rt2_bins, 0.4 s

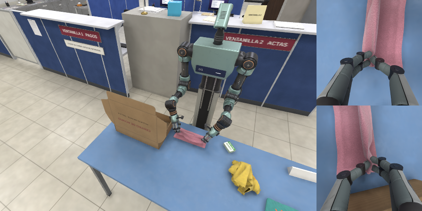R 457 -101 64, 26 45 -86, 97 -7 25, 0, tips 0 -6 145, 12 10 147, -12 11 146. L 458 109 64, 25 -42 -87, -97 -6 -26, 0, tips 0 10 145, 12 -2 147, -12 -4 145. Base. Camera 1291 158 1122, -66 -35 -67, -45 89 -2

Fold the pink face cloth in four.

0 110 129 117 130 123 128 255 128 128 128 128 128 128 128 128 128 111 129 118 126 122 131 255 128 128 128 128 128 128 128 128 128 128 128 128
